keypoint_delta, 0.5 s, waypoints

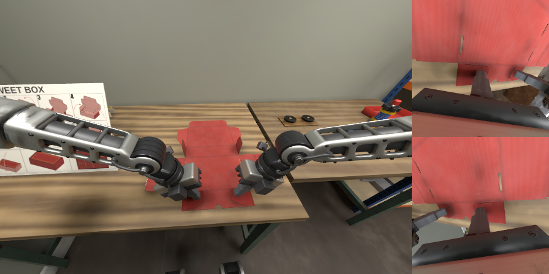R 100 406 201, -43 90 -3, 90 43 6, 0. L -30 406 191, 42 91 3, 91 -42 6, 0. Base. Head -6 42. Camera 428, 0 67 74, 100 0 0

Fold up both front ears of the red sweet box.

R507482500498499501498500501 L496485501501499500501499500 B500500500 E504498
